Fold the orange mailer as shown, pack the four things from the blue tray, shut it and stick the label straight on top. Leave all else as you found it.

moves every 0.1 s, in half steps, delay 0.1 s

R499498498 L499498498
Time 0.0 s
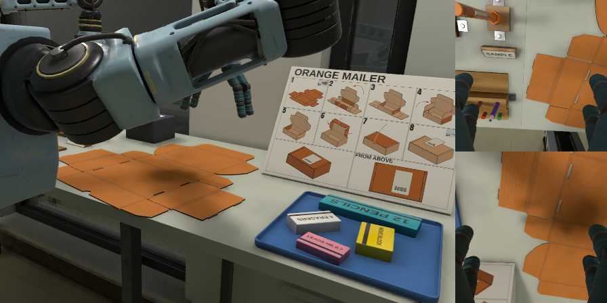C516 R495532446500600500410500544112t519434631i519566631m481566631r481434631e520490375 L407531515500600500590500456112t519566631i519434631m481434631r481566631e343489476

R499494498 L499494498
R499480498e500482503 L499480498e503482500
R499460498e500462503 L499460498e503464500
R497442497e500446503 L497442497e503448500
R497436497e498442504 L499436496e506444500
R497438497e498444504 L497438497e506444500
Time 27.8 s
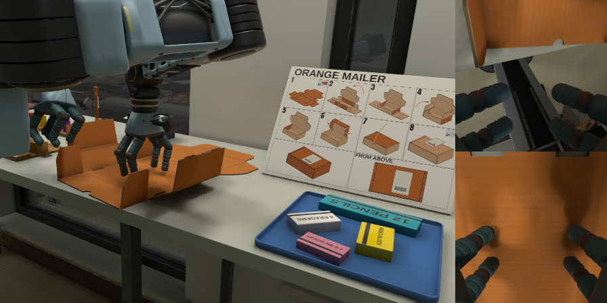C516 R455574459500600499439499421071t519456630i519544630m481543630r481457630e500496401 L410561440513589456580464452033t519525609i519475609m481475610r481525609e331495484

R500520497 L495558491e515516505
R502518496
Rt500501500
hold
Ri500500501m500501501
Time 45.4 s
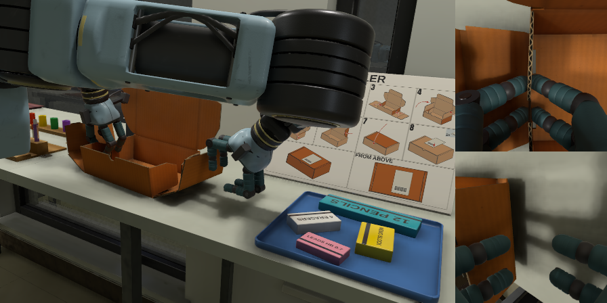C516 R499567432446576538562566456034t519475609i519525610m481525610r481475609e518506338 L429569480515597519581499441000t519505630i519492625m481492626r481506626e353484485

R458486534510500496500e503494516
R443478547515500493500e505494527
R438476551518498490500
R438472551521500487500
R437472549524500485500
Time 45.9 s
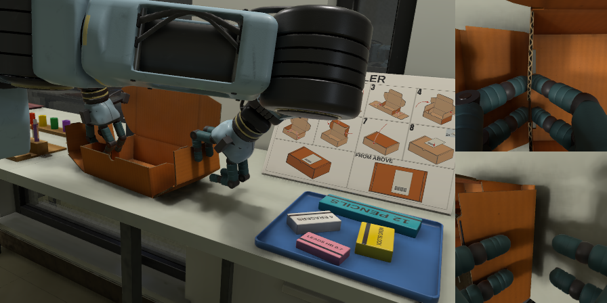C516 R489563441450574545566566463034t519475609i519525610m481525610r481476609e519505342 L429569480515597519581499441000t519505630i519492625m481492626r481506626e353484485

R436480548525500483500
R434492546527500482500r500499501
R432508538525500481500
R433520526523502478500r500498501
R448532516519506470500
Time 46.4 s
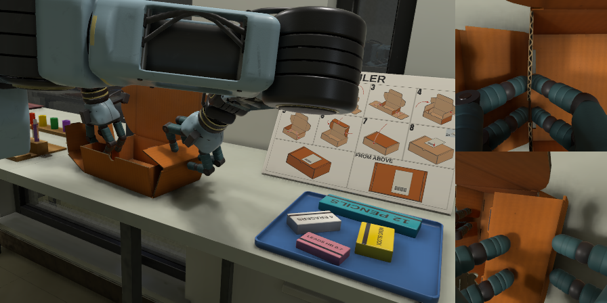C516 R478562450459572557573563474034t519475609i519525609m481525610r481476609e519505347 L429569480515597519581499441000t519505630i519492625m481492626r481506626e353484485

R468538512515508466500r500499501
R488530508510508472500
hold
hold
R500506500
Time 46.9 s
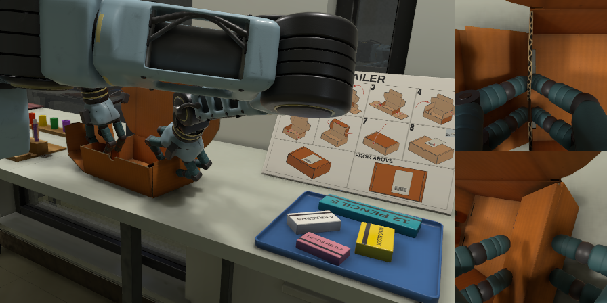C516 R473567453474572564583551476033t519475609i519525609m481525609r481475609e520506351 L429569480515597520581499441000t519505630i519492625m481492626r481506626e353484485

hold
R500506500499502496500t500506500
R503510503497508487500t500502499i500498499m500498499r500502499
R504514505495514476500t500504498i500492497m500492497r500508497
R507516508494518468500t500506495i500486493m500487493r500514493
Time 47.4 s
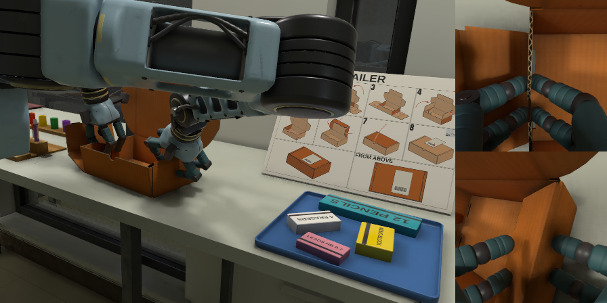C516 R473568453478574564584548473029t519479609i519524609m481524609r481476609e520507352 L429569480515597520581499441000t519505630i519492625m481492626r481506626e353484485

R506516510495522464500t500509494i500484491m500484491r500516491e496508554
R508516512495522464500t500506495m500488492
R508516509494522463500t500504496i500491494m500491494r500511494
R510518505490522464500m500493496r500509496
R513522499485524468500i500494496
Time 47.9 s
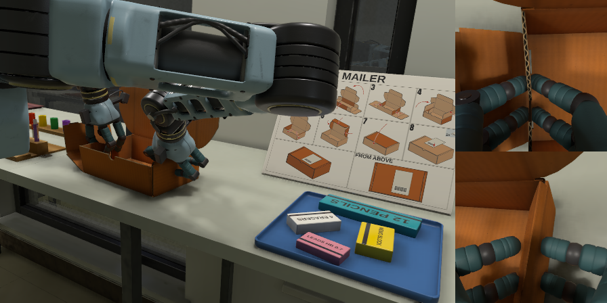C516 R475571454509578561588523458013t519484607i519514604m481514603r481484603e518508365 L429569480515597520581500441000t519504630i519492625m481492626r481506626e353484485

R516524497482526470500m500495498r500507498
R516522494481526472500t500502497i500496498m500496499
R515520495486518478500r500505499
Rm500498500
Ri500499500
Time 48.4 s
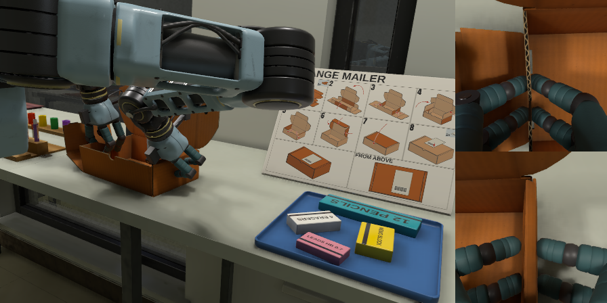C516 R477572454529581551583504445010t519485606i519511602m481511602r481486603e516509375 L428569480515597520581499441000t519504630i519492625m481492626r481506626e353484485

R509514498
hold
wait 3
R506516500500502497500
R503520503499504496500
R504524502501504492500
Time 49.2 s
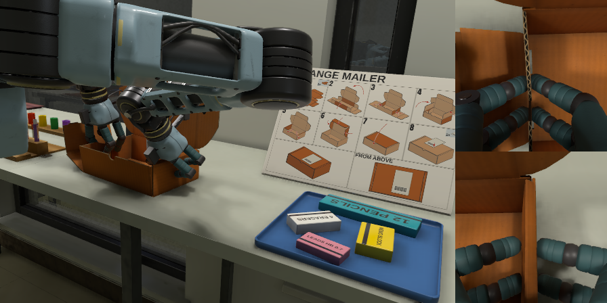C516 R477572454531581550582503444010t519485606i519511602m481511602r481487603e515509377 L429569480515597520581499441000t519504630i519492625m481492626r481506626e353484485

R506528500501504489500
R507530499502506487500
R507530499502506487500
R508532501502506487500
R508534501502506487500
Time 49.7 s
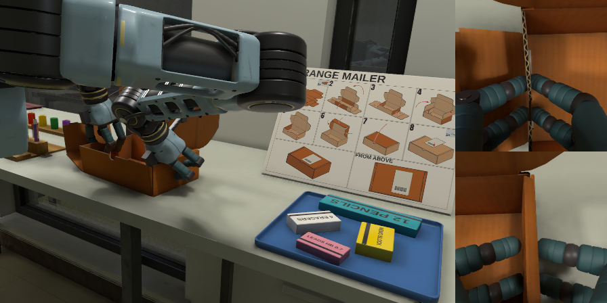C516 R478574454537579549581499441010t519485606i519511602m481512602r481488602e514510380 L429569480515597520581499441000t519504630i519492625m481492626r481506626e353484485

R508534501
hold
R508534501506502489500
R508532501
hold
hold
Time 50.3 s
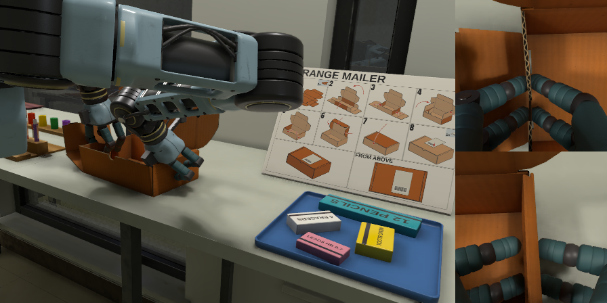C516 R478574454538580547580497440010t519485606i519511602m481512602r481488602e513511381 L428569480515597520581499441000t519504630i519492625m481492626r481506626e353484485

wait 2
Rt500501498i500501501m500500501r500500501
Ri500500501m500499501
Rt500502497i500499500m500498500r500502500
Rt500508496i500492498m500491498r500508498
Rt500508495i500492497m500491497
Rt500507496i500492497
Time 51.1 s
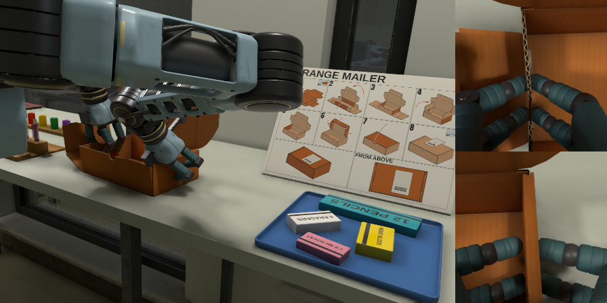C516 R478574454538580547580497440005t519489606i519510603m481510603r481490603e513511381 L428569480515597520581499441000t519504629i519492625m481492626r481506626e353484485

Ri500493497
Rr500506497
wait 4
Rt500503498i500495498m500495498r500504498
Rt500501499i500499499m500498499r500501499
Rt500499500i500501500m500501500r500499500
Rt500498500i500502500m500502500r500498500
hold
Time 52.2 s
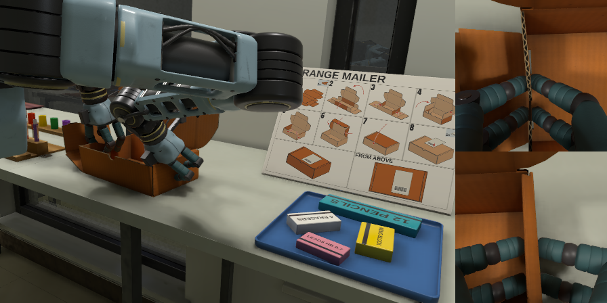C516 R477574454538580547580497440007t519488606i519511603m481512603r481489603e513511381 L428569480515597520581499441000t519504629i519492625m481492626r481506626e353484485

hold
hold
Ri500499500m500499500
hold
Rt500502503i500505506m500505506r500495506
hold
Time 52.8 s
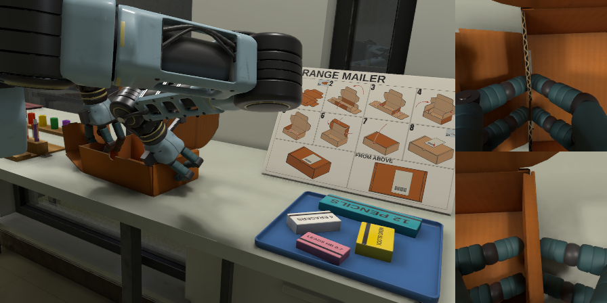C516 R477574454538580547580497440009t519487606i519512603m481513603r481488603e513511381 L428569480515597520581499441000t519504629i519492625m481492626r481506626e353484485

Rt500502503
Rt500500499i500498500m500498500r500502500
Rt500503496i500491494m500491494r500509495
Rt500507493i500485489m500485489r500514490
Rr500512491
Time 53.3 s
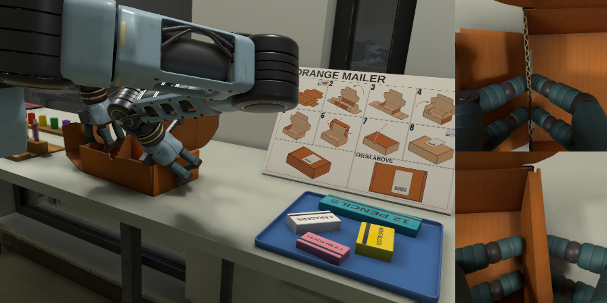C516 R477575454540579546579495439008t519490606i519514608m481514607r481489606e512511382 L428569480516597520581499441000t519504629i519492625m481492626r481506626e353484485

Rr500510493
Ri500488491m500488491
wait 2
R509516498509496498500t500503497i500492494m500492494r500506495
R509512498508494501500t500501499i500498498m500498498r500502498
R507506499508492503500t500499500i500501500m500501500r500499500
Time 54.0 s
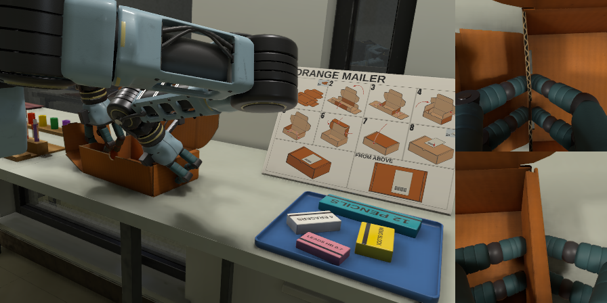C516 R477575454540580545579495439006t519491606i519513607m481514608r481490606e512511383 L428569480516597520581499441000t519504629i519492625m481492626r481506626e353484485

R506500498508492506500t500497500i500502500m500502500r500497500
R506496498507492508500
R506492498504494507500i500500499m500500499
hold
Rm500499498
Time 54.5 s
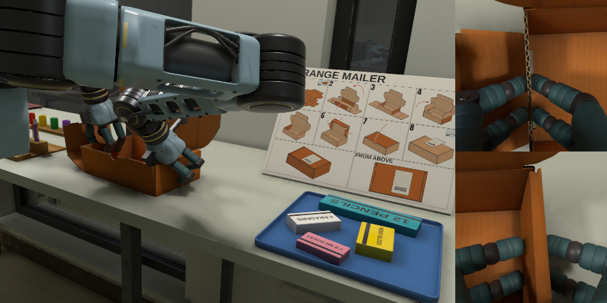C516 R477575454535581547581500441013t519488606i519517609m481518609r481486607e514511380 L429569480515597520580499441000t519504629i519492625m481492626r481506626e353484485

R499498496m500498498
Ri500498498r500502499
Rm500497498
R500500497t500497503i500499500m500499500r500499502
R503502497501496502500t500500502i500496498m500496498r500503500
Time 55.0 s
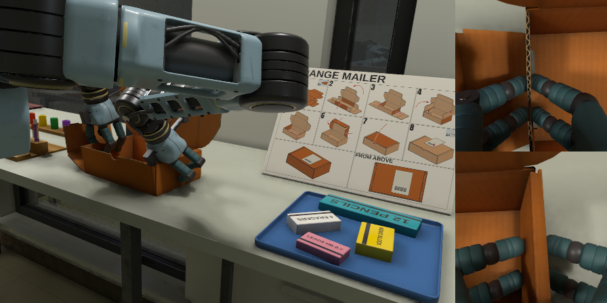C516 R478574454534581548581500442014t519487606i519517608m481518608r481486607e514510379 L429569480515597520580499441000t519504629i519492625m481492626r481506626e353484485

R506506495503496500500t500504499i500491495m500490495r500508496
R508510493503498497500t500508495i500485490m500485490r500513491
R506512495503500495500t500507494i500486490r500513490
R505516496505502490500t500502498i500492494m500492494r500506496
R505520496506502489500t500498501i500497497m500497497r500497501
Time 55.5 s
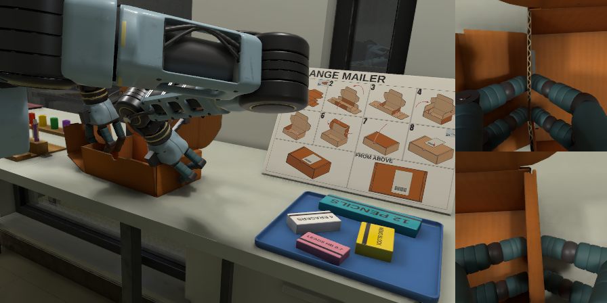C516 R479575454536581547581498441004t519491605i519512607m481513607r481493604e514510379 L428569480515597520580499441000t519504629i519492625m481492626r481506626e353484485

R505524496509500489500t500497502i500499499m500499499e494508511
R505526496509500489500t500497502i500501499m500500499r500496502e495512507
R506526498e497512503
Rt501500500i500498498m500498498r500500501
Rt500502498i500494496m500495497r500504498
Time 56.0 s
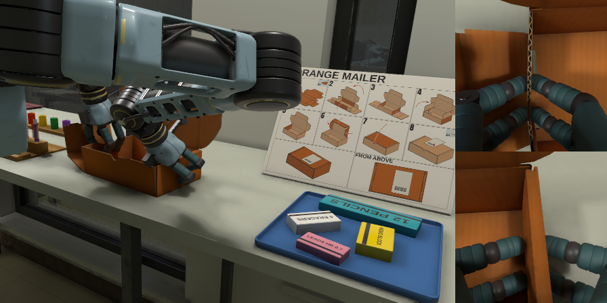C516 R479575454540579546579495440010t519488607i519514607m481515607r481489606e513510381 L428569480516597520580499441000t518504629i519492625m481492626r481506626e353484485

Rt500504497i500492495m500493495r500506496
Rm500493496
Rt500502499r500504497
R506522498t500501500i500495497m500495497r500502498
R502500499500500500500 L502500499500500500500
hold
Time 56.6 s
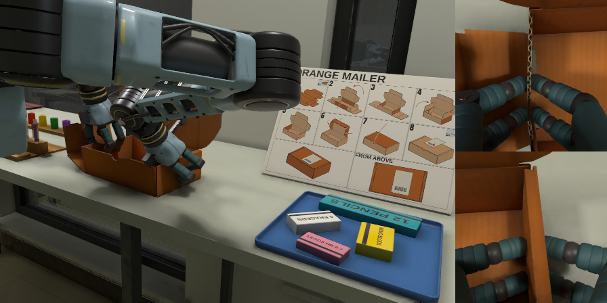C516 R479575454541580545579494439006t519490606i519513607m481514606r481491605e513510382 L428569480515597520580499441000t518504629i519492625m481492626r481506626e353484485

hold
Rr500501499
hold
R500504497507496499500t500499501i500498499m500498499r500499501
R502514496513494497500t500498501i500499499m500499499r500498501 L500502497498500504500
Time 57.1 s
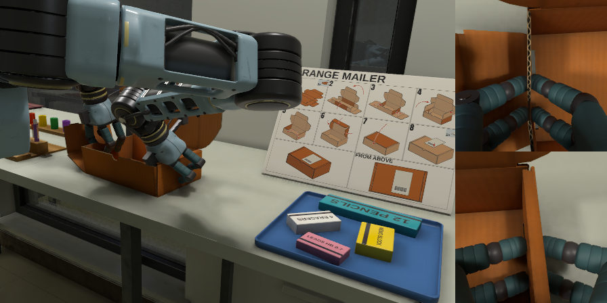C516 R479575454541580544579494438006t519490606i519512607m481514607r481491605e513510382 L429569480516597520580499441000t518504629i519492625m481492626r481506626e352484485

R505520493519492494500i500500499r500497502 L499502496
R505520493517492496500m500499499r500498501 L499502496498500504500
Ri500497498m500498499r500501500
R506522495t500502499i500494496m500495497r500503498
Rt500503498i500493495m500493496r500505497
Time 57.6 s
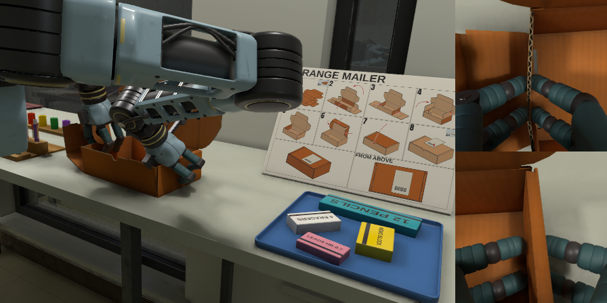C516 R479575454540578548580496440010t519489607i519515608m481515607r481489606e513511380 L428569480515597520581500441000t518504629i519492625m481492626r481506626e353484485

L503502500
Rt500501499i500494496r500502498
Rt500499500i500495497m500495497r500501499
R503500500500500500500 L503500500500500500500
hold
